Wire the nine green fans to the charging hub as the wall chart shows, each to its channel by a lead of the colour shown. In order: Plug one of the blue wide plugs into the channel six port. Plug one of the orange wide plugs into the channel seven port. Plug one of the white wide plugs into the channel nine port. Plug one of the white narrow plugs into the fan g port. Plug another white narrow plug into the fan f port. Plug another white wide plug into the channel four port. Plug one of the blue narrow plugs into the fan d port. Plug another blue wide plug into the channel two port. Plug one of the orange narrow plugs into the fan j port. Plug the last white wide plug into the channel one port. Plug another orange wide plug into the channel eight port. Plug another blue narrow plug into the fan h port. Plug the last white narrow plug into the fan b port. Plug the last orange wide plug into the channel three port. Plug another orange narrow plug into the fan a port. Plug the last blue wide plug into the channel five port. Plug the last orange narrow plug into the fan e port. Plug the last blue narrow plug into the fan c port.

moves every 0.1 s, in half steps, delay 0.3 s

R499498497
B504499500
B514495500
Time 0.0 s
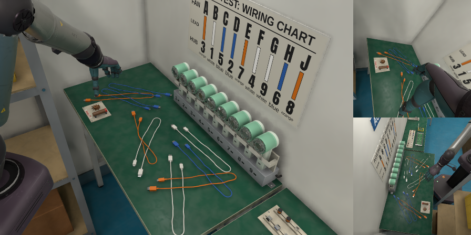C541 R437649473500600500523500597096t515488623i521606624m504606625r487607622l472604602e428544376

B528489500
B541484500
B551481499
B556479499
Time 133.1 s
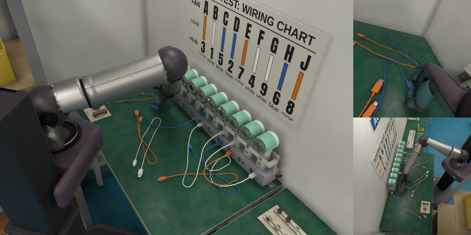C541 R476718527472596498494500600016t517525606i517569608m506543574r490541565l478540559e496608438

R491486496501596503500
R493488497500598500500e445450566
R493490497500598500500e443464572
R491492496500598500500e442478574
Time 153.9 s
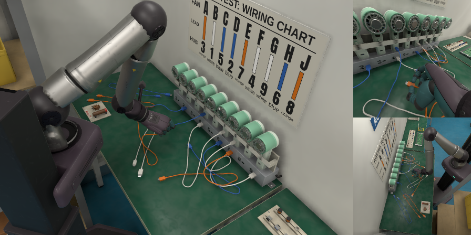C541 R492705474516589542594500466002t517535607i518559609m506545563r490542556l478542551e482579444

R589492402501528498500e517484427
R589492402501528498500
R589492402503528499500
R587494404503528499500
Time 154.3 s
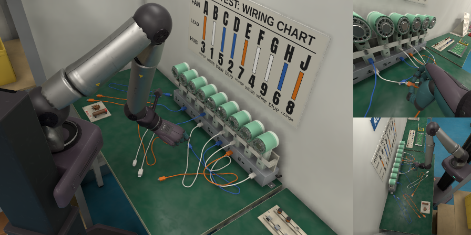C541 R506704459523589540587500451002t517535607i518559609m506545563r490542556l478542551e485576433

R586494405503528499500
R587494404501528498500
R587494404502528496500
R587494404502528496500
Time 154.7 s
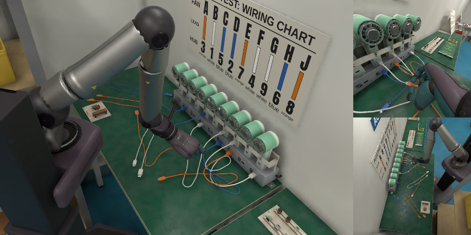C541 R521703443529588537578500438002t517535607i518559609m506545563r490542556l478542551e487573422

R587494404502530496500e507502457
R589494413501528498500e508506464
R592496427501526498500e509510478
R591498453501520498500
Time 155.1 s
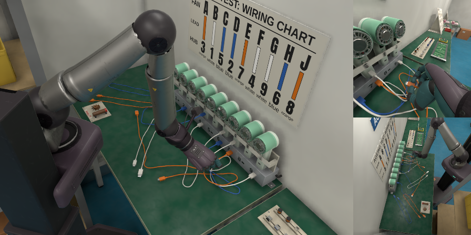C541 R536702427536587533567500426002t517535607i518559609m506545563r490542556l478542551e488573414

R588502480501514498500
R576502503500510500500
R566502518
R546502521
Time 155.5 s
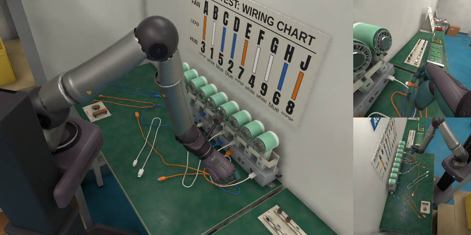C541 R551702416541587528556500417002t517535607i518559609m506545563r490542556l478542551e489574410

R526500515
hold
hold
hold
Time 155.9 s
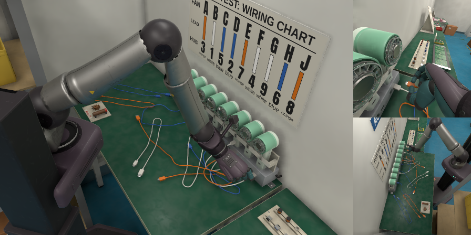C541 R561702418542587527554500416002t517535607i518559609m506545563r490542556l478542551e491578414

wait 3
R496500498
hold
hold
R496498500
hold
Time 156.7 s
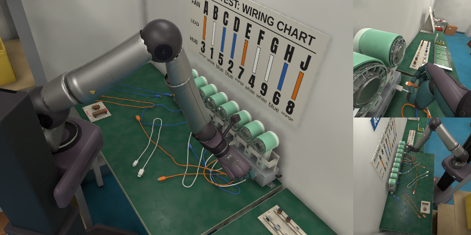C541 R562702418542587527554500416002t517535607i518559609m506545563r490542556l478542551e491578415

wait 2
R511498509
R526496517502500501500
R537496526
R540498529504502502500
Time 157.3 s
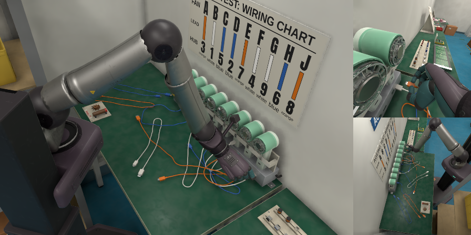C541 R562702418542587527554500416002t517535607i518559609m506545563r490542556l478542551e491578415

R535498525
R527498519
R517498511
R510498508
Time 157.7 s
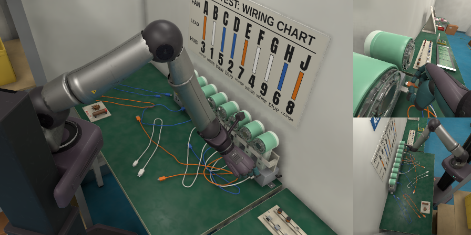C541 R567702422541587527554501416002t517535607i518559609m506545563r490542556l478542551e492580417

R505498504
R503496503500502500500
R503496503500504500500
R503494503500506500500
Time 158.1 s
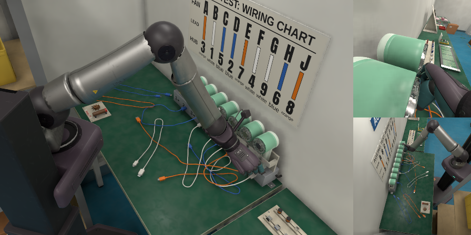C541 R571702424541587528553502415002t517535607i518559608m506545563r490542556l478542551e492581419

R503494503503506499500
R503494503503506499500
hold
R503494503500502500500
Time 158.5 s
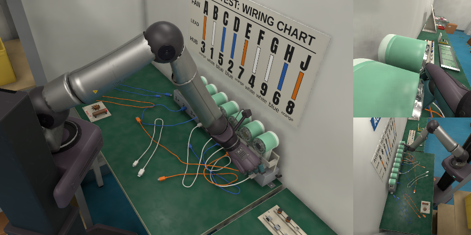C541 R571702424542587527551502414002t517535607i518559609m506545563r490542556l478542551e492582420

hold
hold
hold
hold
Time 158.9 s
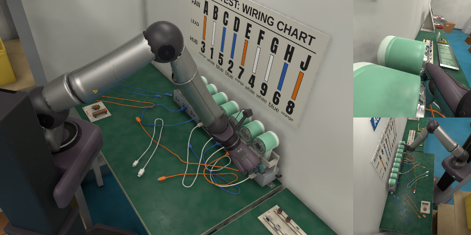C541 R572702424543587527549503413002t516536607i518559609m506545563r490542556l478542551e492582420

R504498506
R506498507
R508498507
R509496510
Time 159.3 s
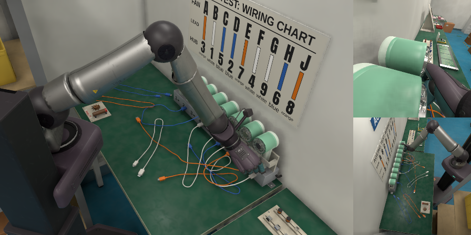C541 R572702424542587526549503413002t516536607i518559609m506545563r490542556l478542551e492582420

R509496510
R509496510
R509498510
R509498510
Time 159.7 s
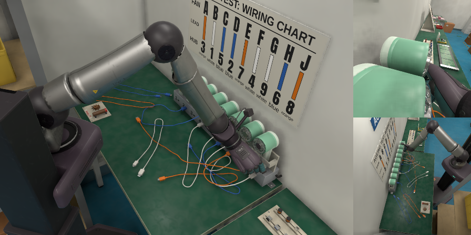C541 R572702425542587526549503413001t515536606i518559609m506545563r490542556l478542551e492582420

hold
hold
R506498507
hold
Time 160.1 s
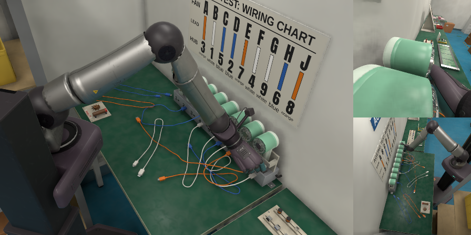C541 R573702425542587526549502413001t514536606i518559609m506545563r490542556l478542551e493582421

R504498506
hold
R502498505
R498498504
R497498503
R496498505
R496498505t507517489r500501500
hold
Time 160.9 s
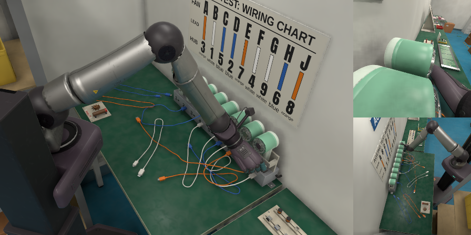C541 R573701426542587526549502413001t514536606i518559609m506545563r490542556l478542551e493582421

hold
hold
hold
R503498499
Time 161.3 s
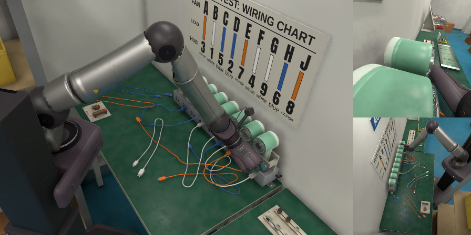C541 R573701426542587526549503413002t517535607i518559609m506545563r490543556l478542551e492582421

R503498497
hold
R503498497
hold
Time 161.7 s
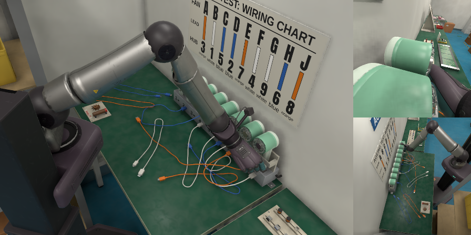C541 R573701426542587526549503413002t518535607i518559608m506545563r490543556l478542551e492582421

hold
R502498496
R500498496t502514492i503487492
Rt501505498i501495498
Rt500499500i500501500
Rt500496501i500503500
Rt500494501i499506500
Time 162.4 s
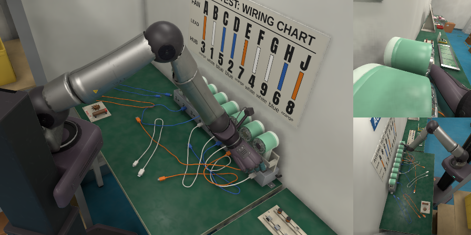C541 R573701426542587527549503413002t518535607i518558608m506545563r490543556l478542551e492582421

Rt500492501i499509500m500499505r500498503l500499504
Rm500499506l500499503
Rt500498499m500500506r500498507l501498506
Rm500500506r500500504l500500503
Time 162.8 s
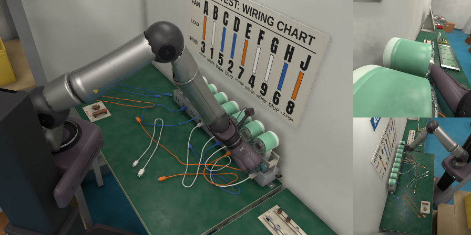C541 R573701425542587526549503413007t518531607i518561608m506545563r490543556l478542551e492582421

Rt499501499m500499505r500499503l500501503
R496498498i500499499m500499504r500500502l500500502
R488500493
R479504487499502497500r500500502
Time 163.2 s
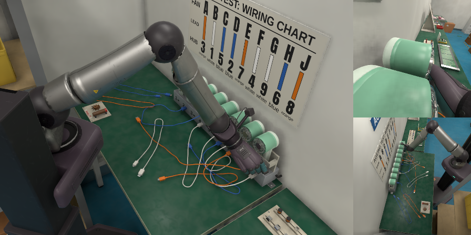C541 R573701425542587526549503413015t518527607i517568608m506544570r490541562l478540556e492582421

R473506482497502497500r500500502l501500501
R470508483l501500501
R479504489496502498500
R486502492l500499501
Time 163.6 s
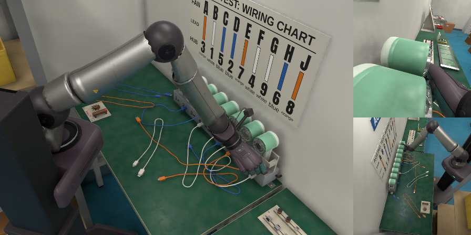C541 R572702425543586526549502413013t517527607i517567607m506543574r490541564l478540558e492582420

hold
R496500498500500500500
hold
Rt501505500i501495501
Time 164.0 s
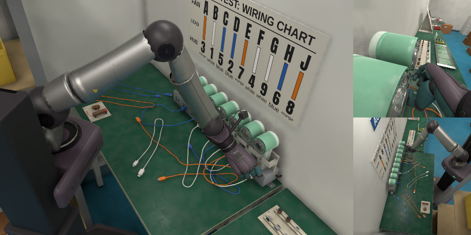C541 R569703423544586524548500412013t517527607i517567607m506543574r490541565l479540559e492581421

hold
Ri500495500
Ri500494500
Rt500501500i501494500
Rt500498500i501495500
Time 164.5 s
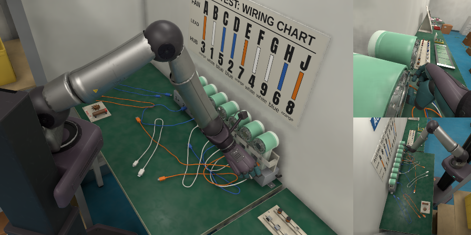C541 R568703422544587524548500412007t518531607i518563608m506543574r490541565l478539560e492581421

Rt500496500i501494500
Ri500494500
Rt500501499i500499499
Rt500507498i501497497m500500499r500500499l500500499
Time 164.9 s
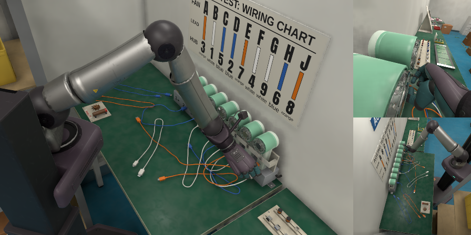C541 R568703422544587524548500412004t518532607i519556608m507543574r490541565l478539560e492581421

Rt500505500i501498500m500500501r500500501l501500500
Rt500504501i500498501
Rt500504501
Rt500505500
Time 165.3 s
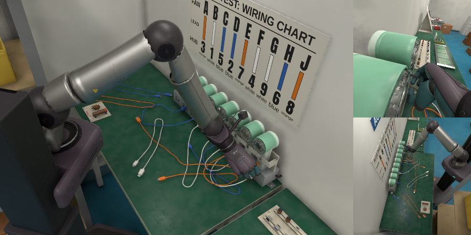C541 R568703422544587524548500412000t518533606i520552607m507543573r490541565l478539559e492581421

Ri501496499
Rt500505500
Rt500505499
R502498501t500504498i500496497m500500499
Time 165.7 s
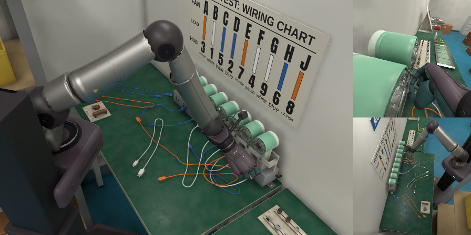C541 R568703423544587524548500412000t518538607i519551608m507543575r490541566l479539560e492581421

R504498502t501511493i502489492m500500497r500500497l500500498
R506498502t502517489i503484487l500500497
R505498504t503519487i505482485m500500497
R507498505i504483486m500500497r500500497l501500497
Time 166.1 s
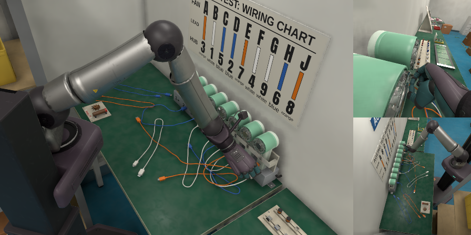C541 R568703422544587524548500412000t518538608i520551609m507543574r490541566l479539560e492581421

R508498507m500500497
R510498508m500500497r500500497l501501498
R511496509m500500497r500500497l500500498
R511496509m500500497l500500498
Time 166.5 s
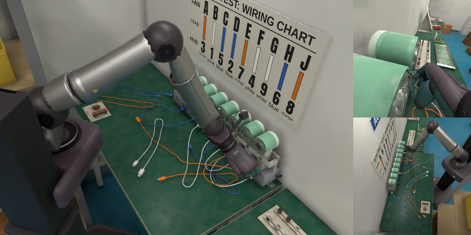C541 R569703422544587524548500412000t518539607i519550608m507543570r490540562l479539556e492582421

R513496512m500500497r499500497l500500498
Rm500500497l500501498
Rr500501498
Rm500501498l500501499
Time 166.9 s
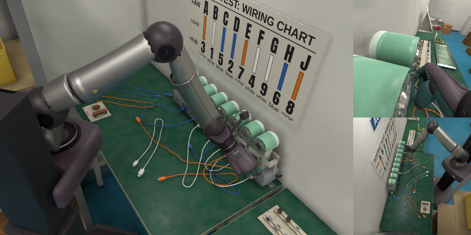C541 R570703423544587524548500412000t518539607i519550608m507544566r491540559l479539554e492582421

Rl500501499
Rr499501499
R508496507l500501499
R502496505r499501499
R499496502
R497498501t502512493i503491491m500500502r500500501l500499501
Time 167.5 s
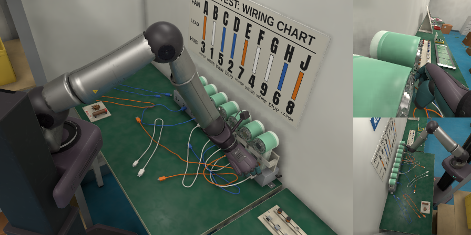C541 R570703423544587524548500412000t518539607i519550608m507545563r490541557l478541551e493583421

Rt500499497i499506498m499499507r500499506l501498506
Rt500489500i498516500m499499506l501498505
R499498502t500486501i498516500m500499508l501499507
Rm500500505r500500502
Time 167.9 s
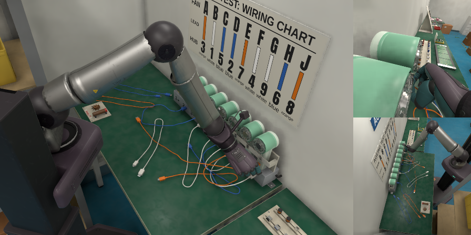C541 R570703423544586524548500412000t518539607i519550608m507545563r490542556l478542551e492582421

Rm500499503r500500502l500499502
Rt500499500i500501500m500500502r500500502l500500501
R496496498r500500502
R488486493t500501499i500499500m500501501r500500502
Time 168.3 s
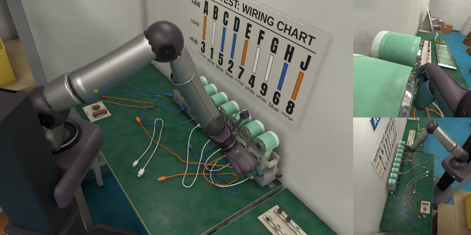C541 R570703423544586524548500412013t517527607i517567607m506543573r490541562l479539558e492582421

R474472483
R452460470r500499501e477452476
R429456458500506500500t500499500i500501500
R406468466499526502500
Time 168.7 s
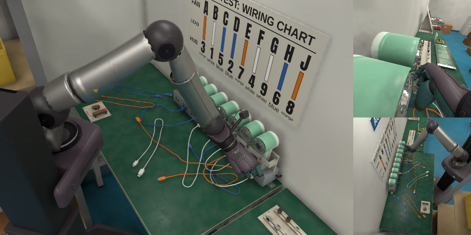C541 R569702423544587524548500412014t518526606i517567607m506543574r490541565l478539559e492582421

R391484482498548504500
R386502505498570506500i500501500
R384514520498584506500e495510545
R385522527499592508500
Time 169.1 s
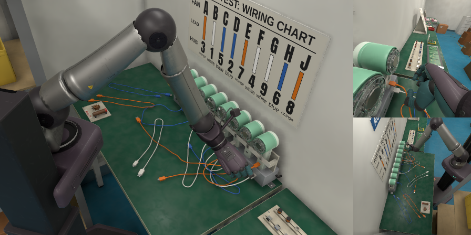C541 R558696417545587521541500409015t518526606i517568608m506544574r490540566l478539559e488573418

R384526531501594509500
R385526533501594509500
R387526534503594510500
R389526535503594510500
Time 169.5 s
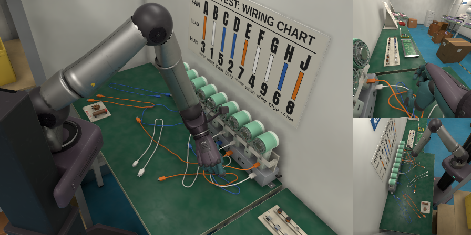C541 R540698419548588499497500400016t518526606i517569608m506544574r490540566l478539559e486573425

R390526533504596510500
R390524533505596509500
R392524532506596507500
R392524532507594505500
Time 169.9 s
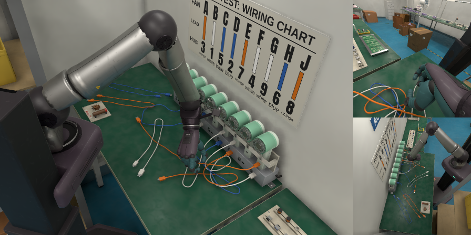C541 R522702423538590477448501415016t518526606i517569608m506544574r490540566l478539559e488579429

R394524532507594505500e532534442
R392526532507596505500e538540406
R393524530507596503500e540548376
R396524527507594503500e533552360
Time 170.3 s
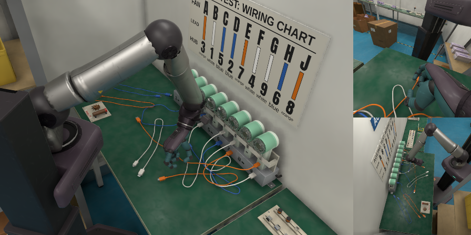C541 R504706428520591465412501453016t518526606i517569608m506544574r490540566l478539559e492584427

R403520527508590501500e524554356
R417516524506576500500e514550370
R436512519506558500500e506542395
R461508512504536500500e501528434
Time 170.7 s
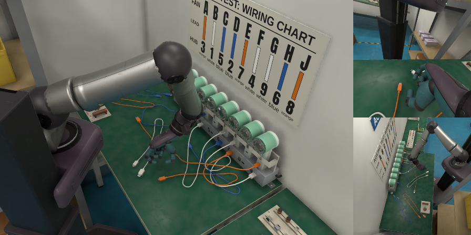C541 R486710433499593463400501503016t518526606i517569608m506544574r490540566l478539559e497590411

hold
R492502503502508501500
hold
hold
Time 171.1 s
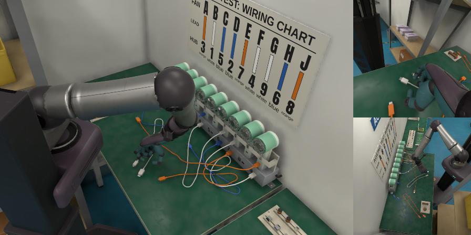C541 R476713436489594467406500533016t518526606i517569608m506544574r490540566l478539559e499597393

hold
hold
hold
R486508492e502514486
R474520485e502528473
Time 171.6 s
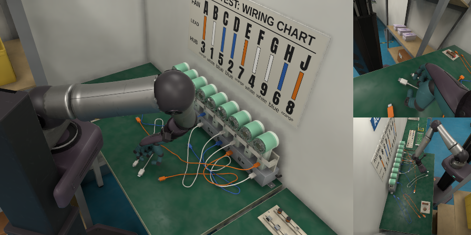C541 R476713436488594468406500535016t518526606i517569608m506544574r490540566l478539559e499598391

R467532480e504534474
R468540478e505534483
R478538485
R486534492
R494520498
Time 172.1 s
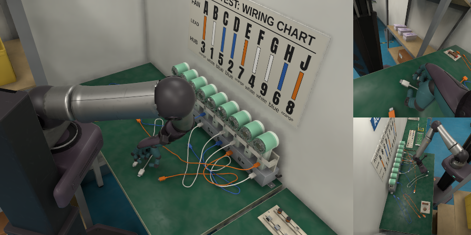C541 R473715434487594468406500535016t518526606i517569608m506544574r490540566l478539559e499601388

hold
R498504499
hold
Rt500505500i500495500
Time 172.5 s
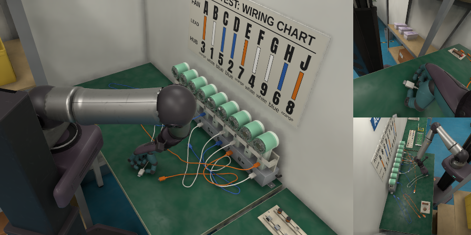C541 R470721432487594468406500535016t518526606i517569608m506544574r490540566l478539559e500606388

hold
hold
Ri501495500
Rt500501500i501495500
